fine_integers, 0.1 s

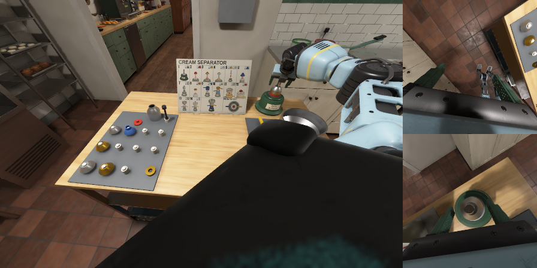R 407 -847 1007, 21 -46 -86, -90 -44 1, 75. L 473 410 1161, 0 0 -100, 0 -100 0, 110. Base. Head -40 48. Camera 137 -51 1381, 51 -43 -74, -64 -77 0
40688,-84719,100715,23612,-14712,6329,7476,47268,41001,116056,-31405,2,10,11000,0,0,0,-6982,8362

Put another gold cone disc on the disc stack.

41287,-81983,102820,23958,-14338,6296,7469,47264,41049,116036,-31408,1,10,11000,5,0,0,-6980,8361
